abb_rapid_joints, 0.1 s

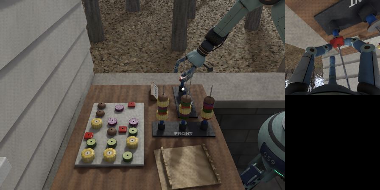R joints 82 30 111 69 37 -149, 153 -528 92, 46 -26 -85, 88 26 39, 43, tips 0 -9 146, 36 21 147, -33 19 147. Torso joints 211. Base. Camera 724 313 656, -31 -76 -57, -92 38 -1
MoveAbsJ [82.0,29.5,111.0,68.8,36.7,-149.0], vmax, fine, tool0;
g_MoveTo 43.1;
Set_thumb [0.0,-9.2,146.2];
Set_index [36.0,21.4,146.7];
Set_middle [-32.6,18.6,146.8];
Set_torso [210.6];
Set_base [0.0,0.0,0.0];

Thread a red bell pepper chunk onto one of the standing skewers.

MoveAbsJ [81.9,29.5,110.9,68.8,36.7,-148.9], vmax, fine, tool0;
g_MoveTo 42.2;
Set_thumb [0.0,-8.4,145.8];
Set_index [37.9,22.1,147.1];
Set_middle [-32.9,18.6,146.9];
Set_base [-0.1,-0.1,0.0];
